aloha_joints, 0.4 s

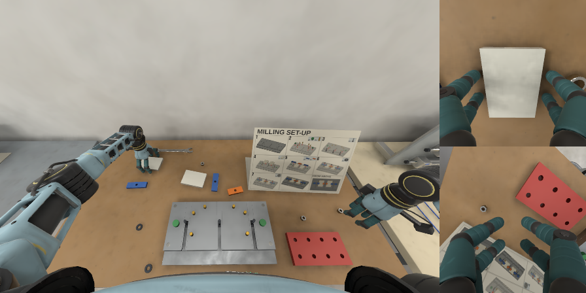R joints 103 118 -116 129 76 -83 -112, 271 -449 159, 0 0 -100, -57 82 0, 22, tips 19 -19 131, 19 19 131, -19 19 131, -19 -19 131. L joints 57 33 -67 40 -110 72 -2, 570 368 15, 0 0 -100, 99 -11 0, 88, tips 19 53 131, 19 -52 131, -19 -52 131, -19 52 131. Torso joints 822. Base. Head 0 50. Camera 130 -1 668, 64 0 -76, 0 -100 0
[1.002, 0.583, -1.170, 0.701, -1.925, 1.256, -0.032, 0.79, 0.019, 0.053, 0.131, 0.019, -0.052, 0.131, -0.019, -0.052, 0.131, -0.019, 0.052, 0.131, 1.792, 2.053, -2.017, 2.245, 1.334, -1.443, -1.947, 0.20, 0.019, -0.019, 0.131, 0.019, 0.019, 0.131, -0.019, 0.019, 0.131, -0.019, -0.019, 0.131, 0.822, 0.000, 0.000, 0.000, -0.001, 0.868]

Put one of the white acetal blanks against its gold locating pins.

[1.002, 0.583, -1.170, 0.702, -1.926, 1.255, -0.031, 0.57, 0.019, 0.039, 0.131, 0.019, -0.040, 0.131, -0.019, -0.041, 0.131, -0.019, 0.039, 0.131, 1.792, 2.053, -2.017, 2.245, 1.334, -1.443, -1.947, 0.20, 0.019, -0.019, 0.131, 0.019, 0.019, 0.131, -0.019, 0.019, 0.131, -0.019, -0.019, 0.131, 0.822, 0.000, 0.000, 0.000, 0.000, 0.868]
